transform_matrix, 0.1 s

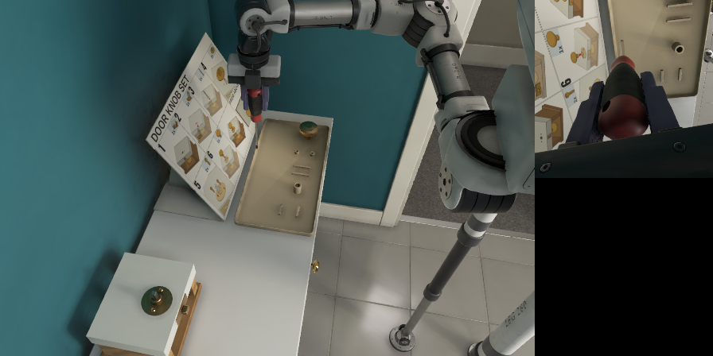R 681 -229 251, 0 1 -100, -99 -12 0, 33. Base. Camera 492 546 926, 13 -63 -76, -98 -19 -1
matrix: 0.121 -0.993 0.004 0.681 -0.993 -0.121 0.008 -0.229 -0.007 -0.005 -1.000 0.251; gripper: 0.033
base: 0.000 0.000 0.000

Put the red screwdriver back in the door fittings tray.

matrix: 0.060 -0.998 0.004 0.671 -0.998 -0.060 -0.001 -0.280 0.001 -0.004 -1.000 0.228; gripper: 0.024
